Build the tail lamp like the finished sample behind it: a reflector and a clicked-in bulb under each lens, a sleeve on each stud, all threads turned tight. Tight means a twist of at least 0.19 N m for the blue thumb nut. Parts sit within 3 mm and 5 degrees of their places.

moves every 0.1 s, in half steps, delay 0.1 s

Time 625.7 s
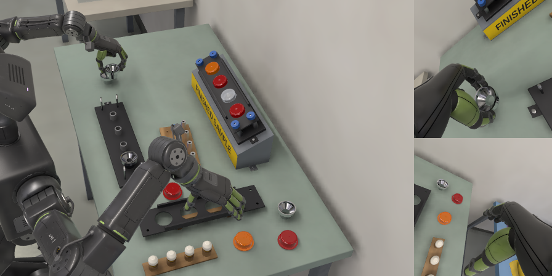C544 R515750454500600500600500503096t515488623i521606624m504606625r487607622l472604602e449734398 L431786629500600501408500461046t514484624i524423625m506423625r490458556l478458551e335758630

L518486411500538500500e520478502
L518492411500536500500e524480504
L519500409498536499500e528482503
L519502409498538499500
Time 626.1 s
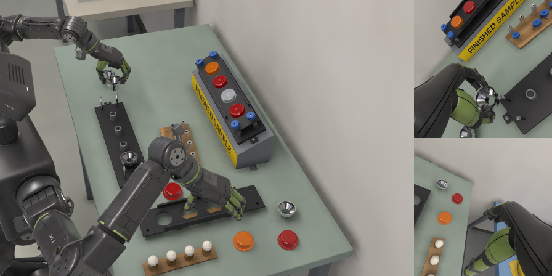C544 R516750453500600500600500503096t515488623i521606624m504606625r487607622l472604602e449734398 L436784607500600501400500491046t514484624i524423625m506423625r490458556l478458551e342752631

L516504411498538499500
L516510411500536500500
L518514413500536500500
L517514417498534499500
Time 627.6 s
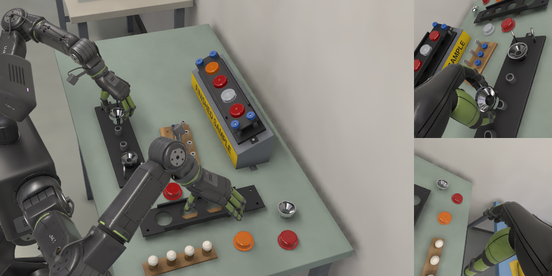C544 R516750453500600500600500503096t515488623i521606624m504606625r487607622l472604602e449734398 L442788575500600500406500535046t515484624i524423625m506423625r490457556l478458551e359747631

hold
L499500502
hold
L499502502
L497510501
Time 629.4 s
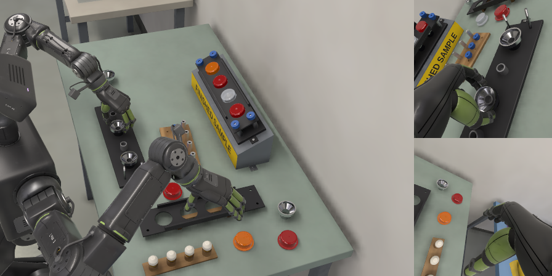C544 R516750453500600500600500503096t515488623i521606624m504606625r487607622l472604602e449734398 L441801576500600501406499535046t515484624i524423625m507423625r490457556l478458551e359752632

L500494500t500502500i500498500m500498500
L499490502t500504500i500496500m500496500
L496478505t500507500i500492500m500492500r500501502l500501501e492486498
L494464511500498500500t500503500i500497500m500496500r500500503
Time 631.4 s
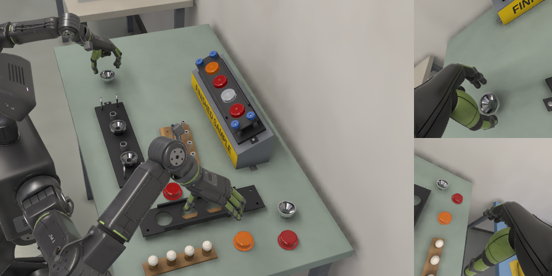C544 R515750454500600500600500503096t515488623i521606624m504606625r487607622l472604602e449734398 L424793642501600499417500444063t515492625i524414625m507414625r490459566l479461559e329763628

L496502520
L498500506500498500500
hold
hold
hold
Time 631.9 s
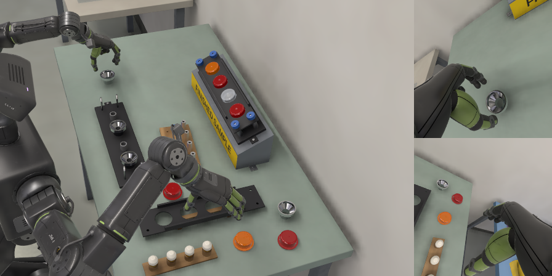C544 R515750454500600500600500503096t515488623i521606624m504606625r487607622l472604602e449734398 L423793646500600499420500440063t515492625i524414625m507414625r490459566l479461559e329763628

hold
L503498499
L503498497
hold
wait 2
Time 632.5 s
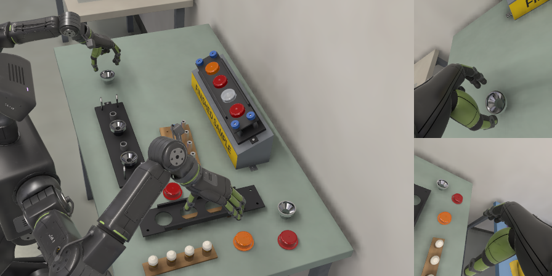C544 R515750454500600500600500503096t515488623i521606624m504606625r487607622l472604602e449734398 L423793645500600499420500440063t515492625i524414625m507414625r490459566l479461559e329763628

L500512500
L500524500
L501536503502500501500
L501542503
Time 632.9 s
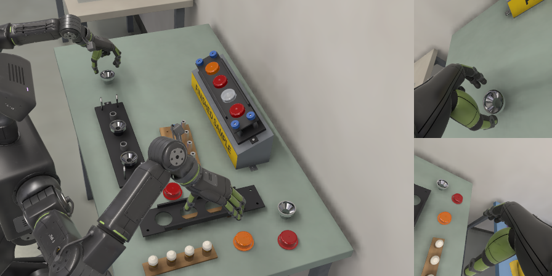C544 R515750454500600500600500503096t515488623i521606624m504606625r487607622l472604602e449734398 L424796645500600500420500440063t515492625i524414625m507414625r490459566l479461559e328764628

L499536502
L500526500t500495500i499506500m500506500
L500514500t500489500i499512500m500512500
L500506500t500489500i500512500m500512500
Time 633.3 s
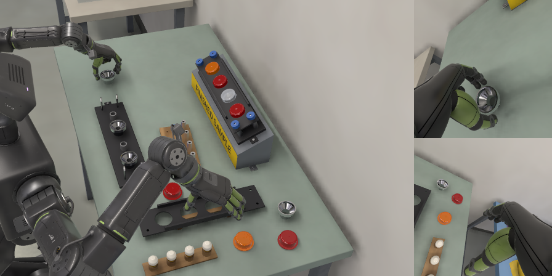C544 R515750454500600500600500503096t515488623i521606624m504606625r487607622l472604602e449734398 L424804646500600500420500440057t515490625i524418625m507417625r490459566l479461559e328765628

L500502500t500499500i500501500m500501500
Lt501493499i500501499m500501499r500500498l500500499
Lt501486498i499504499m500504498r500500497l500500497
Lt501484497i499507499m499507498r500500497l501500497
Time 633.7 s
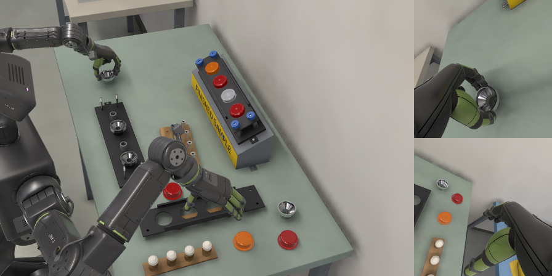C544 R515750453500600500600500503096t515488623i521606624m504606625r487607622l472604602e449734398 L424804646500600500420500440047t515484624i524422625m507422625r490459564l479461558e328765628

L501496498t501483497i499511499m499509498r500500497
L502480494500502500500m500510498r500500497l501499498
L504462489500504500500r500500497l501500498
L507458473500516500500m500509498r500500497l500500498
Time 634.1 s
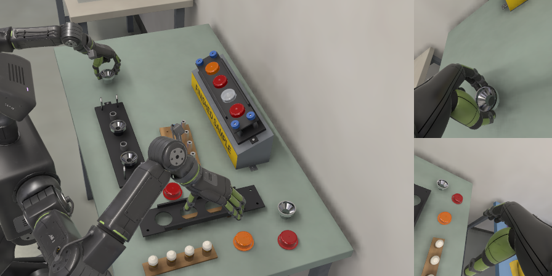C544 R515750454500600500600500503096t515488623i521606624m504606625r487607622l472604602e449734398 L424802645500600500420500440046t515484624i524423625m506424625r490459561l479460555e328765628

L510462457500528500500m500508498l500500498
L513462447500532500500r500499497l500500498
L512464443499534502500
L512466443499536502500r500499498l500499498
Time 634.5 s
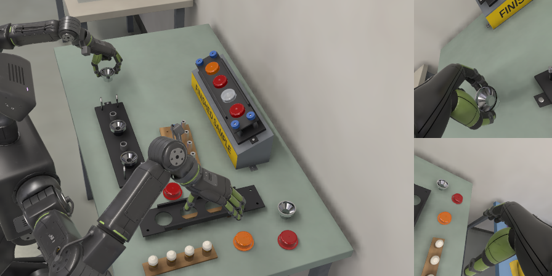C544 R515750454500600500600500503096t515488623i521606624m504606625r487607622l472604602e449734398 L426793635500600500410500457046t515484624i524423625m507424625r490459558l479460553e329763628

L514466444500536500500
L514466444498534499500
L514468444498534499500r499499499l500499499
L512476443500534500500
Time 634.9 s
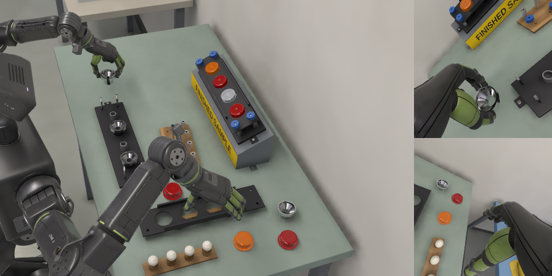C544 R515750453500600500600500503096t515488623i521606624m504606625r487607622l472604602e449734398 L429786623500600500401500483046t515484624i524423625m507424625r490458557l478459551e332761629

L513482441500534500500
L513492441498536499500e518486504
L515498442498536499500
L514502444500534500500
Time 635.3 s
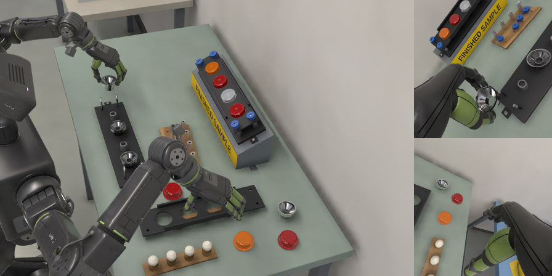C544 R515750453500600500600500503096t515488623i521606624m504606625r487607622l472604602e449734398 L431783610500600500400500510046t515484624i524423625m507424625r490458556l478459551e337758631

L514506444500534500500
L511510447500532500500
L510514451498530499500
L508516463498522499500
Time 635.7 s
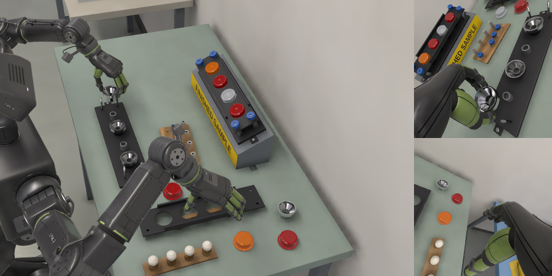C544 R516750453500600500600500503096t515488623i521606624m504606625r487607622l472604602e449734398 L434785598500600501406500534046t515484624i524423625m507424625r490458556l478459551e343756632

L506512477500514500500
L501506490
L499502497
hold
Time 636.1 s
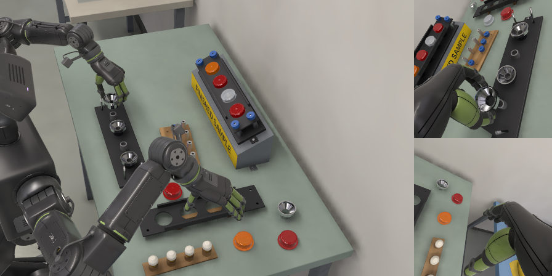C544 R516750453500600500600500503096t515488623i521606624m504606625r487607622l472604602e449734398 L435788593500600500409500542046t515484624i524423625m507424625r490458556l478459551e346757632

hold
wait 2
L499512502497500501500
L501524503496502501500
L501534503496500501500
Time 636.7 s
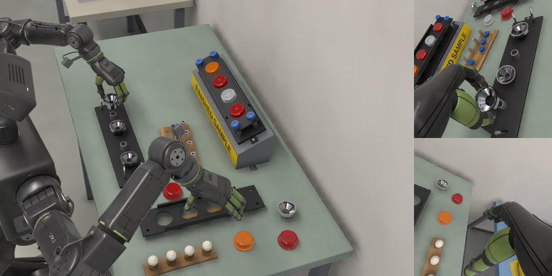C544 R516750453500600500600500503096t515488623i521606624m504606625r487607622l472604602e449734398 L435789593499600499409500542046t515484624i524423625m507424625r490458556l478459551e346758632

L500536500496500501500
L500534500
L500532500
L500528500e494502500
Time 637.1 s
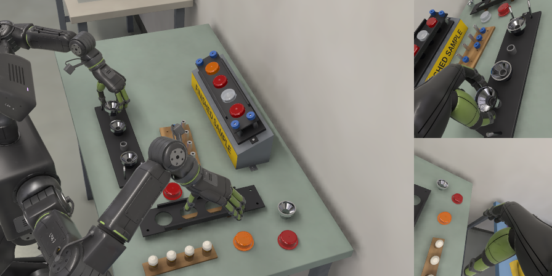C544 R516750453500600500600500503096t515488623i521606624m504606625r487607622l472604602e449734398 L436796593499600497410500543046t515484624i524423625m507424625r490458556l478459551e345760633

L497522501
L497510501
L498504499
hold
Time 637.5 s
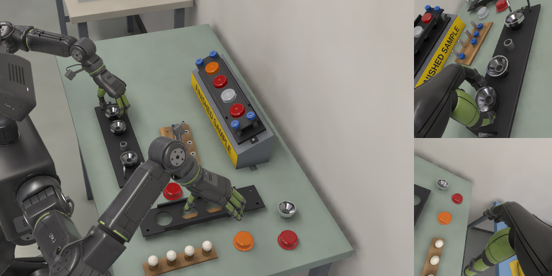C544 R516750453500600500600500503096t515488623i521606624m504606625r487607622l472604602e449734398 L435801593499600497410501543046t515484624i524423625m507424625r490458556l478459551e344761632

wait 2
Rr500499500
Ri501500500m501500500r500480501l501492504
Ri502500500m502500500r501448487l503463506
Ri502500500r502438457l507439486
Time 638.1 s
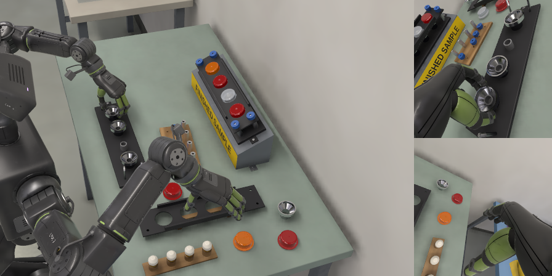C544 R516750453500600500600500503096t515488623i521606624m504606625r487600622l472602603e449734398 L435801593499600497410501543046t515484624i524423625m507424625r490458556l478459551e344761632

Rr502461448l506448460
Rr502488463l504476456
Rr501499488l500497472
Rr500500498l500500492
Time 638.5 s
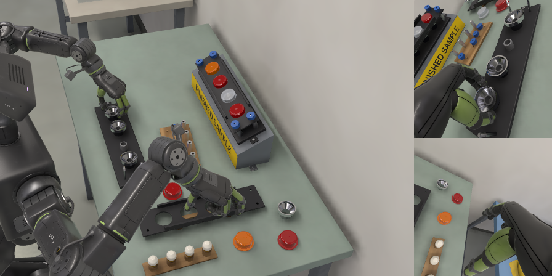C544 R516750453500600500600500503096t515488623i523606624m506606625r490540571l479538571e449734398 L435801593499600497410501543046t515484624i524423625m507424625r490458556l478459551e344761632

Rr500500498l501500498 Lt500487498i499507499m500506499r500499500
Rr500501497l500500498 L499498502t500496500i500503500m500502500r500499500
Rr500500498l500501498 L499496502t500501500i500499500m500499500r500501500
Rr500500499 L500494500t500503500i500497500m500497500r500501500
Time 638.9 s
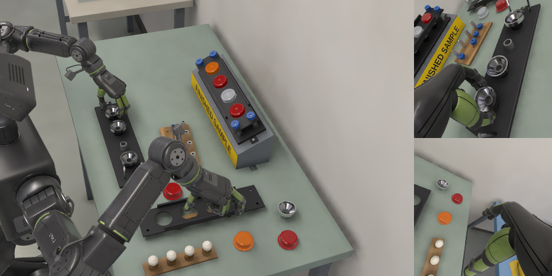C544 R516750453500600500600500503096t515488623i523606624m506606625r490540568l479538561e449734398 L435801593499600497410501543047t515485624i524423625m507423625r490457556l478459551e344761632

Rr500500499 L500490500t500504500i500495500m500495500
L500480500t500507500i500493500m500492500r500501504l501502502
L497464503t500505500i500495500m500494500l501502505
L489444515500494500500t500502500m500497500r500501507l500501504
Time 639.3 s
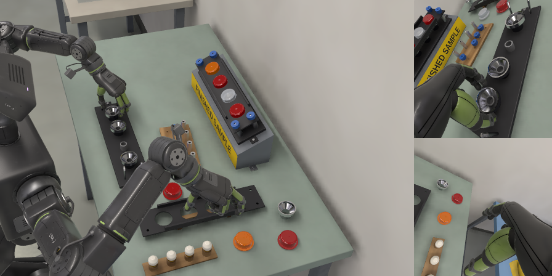C544 R516750453500600500600500503096t515488623i523606624m506606625r490540566l479539560e449734398 L436799593499600497410501543057t515490624i524417626m507418625r490459557l478459551e344760632

L479432531500488500500l500500506
L464448553500478500500r500500504
L449472572502468501500r500500502
L442486580502462501500r500500502
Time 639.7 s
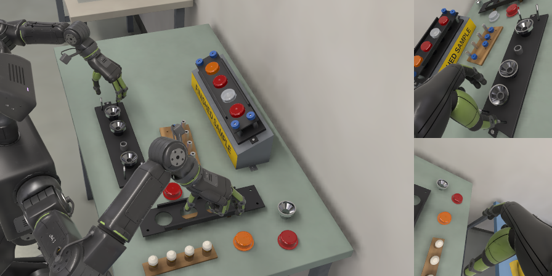C544 R516750453500600500600500503096t515488623i523606624m506606625r490540566l479539560e449734398 L431787599500600497406501534062t515492624i524415625m507415625r490460564l478461558e339759631

L442488580502462501500
L444488581502462501500l501500501
L446488581502462501500
L447488579502462501500
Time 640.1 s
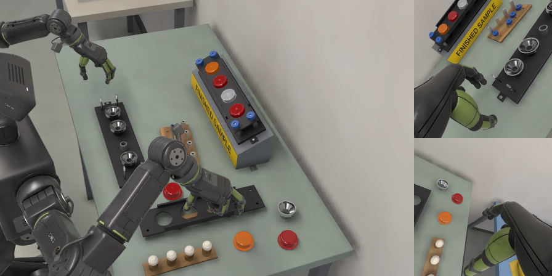C544 R515750454500600500600500503096t515488623i523606624m506606625r490540566l479539560e449734398 L419784617500600498400501507062t515492624i524415625m507415625r490460566l479461559e325764627

L445488579502462501500
L445488579501462503500
L447488579501462503500
L448488576502464501500e481514487
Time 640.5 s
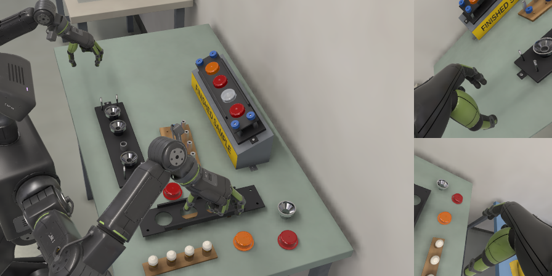C544 R515750453500600500600500503096t515488623i523606624m506606625r490540566l479539560e449734398 L407782634501600499403500478062t515492624i524415625m507415625r490460566l479461560e316768622

L452490569502468501500e487514489
L464492551502476501500e494508494
L479494533502484501500e497502495
L491496516502492501500e501500498
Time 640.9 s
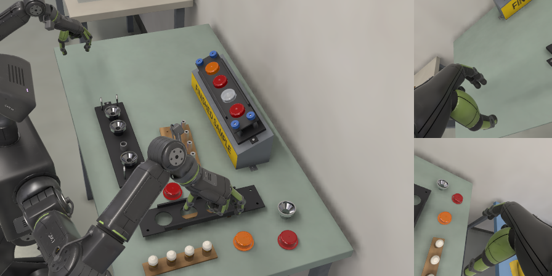C544 R515750454500600500600500503096t515488623i523606624m506606625r490540566l479539560e449734398 L396780650501600500411500454062t515492624i524415625m507415625r490460566l479461560e313771620

hold
L502500501
hold
hold
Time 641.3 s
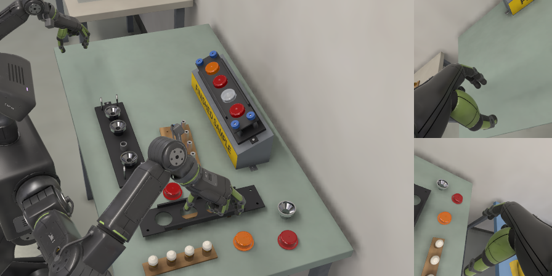C544 R515750454500600500600500503096t515488623i523606624m506606625r490540566l479539560e449734398 L396780651500600500412501452062t515492624i524415625m507415625r490460566l479461560e313771620

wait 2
R501500503504500501500
R502502507508502501500
R502502513513504500500
R503504518516504501500e497502497
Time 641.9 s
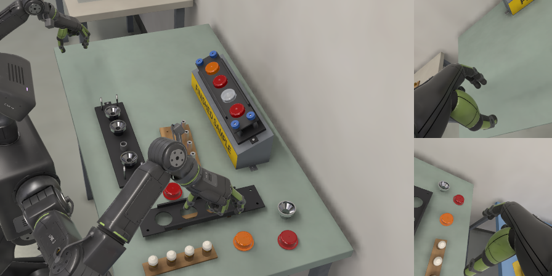C544 R515750455500600504600500502096t515488623i523606624m506606625r490540566l479539560e449735398 L396780651500600500412501452062t515492624i524415625m507415625r490460566l479461560e313771620

R503504524521506500500e495502496
R503502530527508502500e497506495
R501502534532508504500e497508495
R502502539538510506500e498512493
